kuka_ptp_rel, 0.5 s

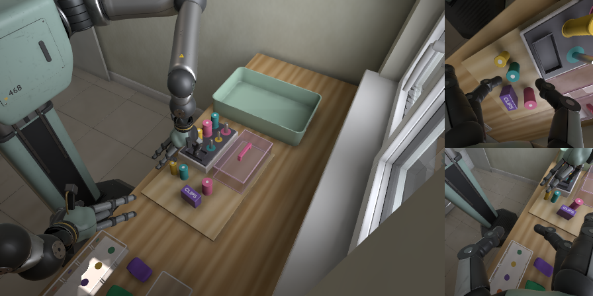R joints 80 58 -83 104 -72 43 112, 424 -159 252, -38 68 -63, 87 49 1, 52, tips 0 -35 145, 23 103 129, 0 34 146, -23 101 131. L joints 99 36 -116 109 -67 1 33, 477 176 122, -2 -2 -100, 61 79 -3, 58, tips 0 39 145, 23 -102 130, 0 -37 146, -23 -102 130. Torso joints 755. Base. Camera 859 -334 923, -27 58 -77, 88 47 4

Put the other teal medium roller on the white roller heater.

R: GRIP(53.2)
L: PTP_REL {A1 -1.90, A2 -2.71, A3 0.40, A4 -1.88, A5 0.61, A6 -1.06, A7 2.74}
L: GRIP(58.6)
